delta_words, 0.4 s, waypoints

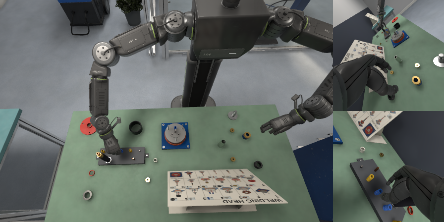R -268 859 223, 0 100 0, 41 0 -91, 14, tips 12 21 105, 12 58 105, 6 37 62, -8 34 55, -18 33 50. L 460 735 286, 0 100 0, 96 0 28, 43, tips 13 -12 104, 20 -68 105, 5 -67 105, -9 -34 56, -18 -32 50. Base. Camera 936, -2 89 46, 100 2 0

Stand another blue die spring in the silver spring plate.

R left 1 down 32 away 1 close 1t500502500i500499500r500500500l500500500 L right 0 open 1t500500500m500500500r500500500l501500499 B500500500
